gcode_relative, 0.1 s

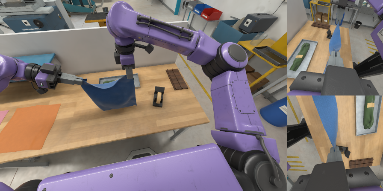R 465 -6 307, 0 0 -100, 100 1 0, 2. L 463 217 312, 0 -88 -47, -100 0 0, 3. Base. Head -10 55. Camera 121 -12 623, 56 -10 -82, -17 -98 0

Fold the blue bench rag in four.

T1 G91 G1 X-0.2 Y-1.0 Z1.0 A0.0 B0.0 C0.0 S3.0
T2 G91 G1 X-0.7 Y2.3 Z0.7 A-1.6 B-0.2 C0.0 S5.4
